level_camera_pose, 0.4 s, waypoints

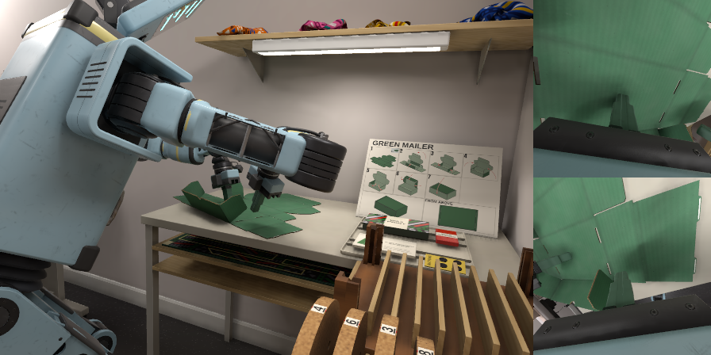R -21 273 1023, -27 91 31, 59 41 -69, 0. L -113 320 1192, 23 94 -25, 61 -34 -71, 0. Base. Camera 335, 1 17 98, 100 -5 0
R495568506473591531559541431000 L472580548523594475561466429000 B500500500

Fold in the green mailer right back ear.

R516575516491599509564513425000 L471583548522594475562467429000
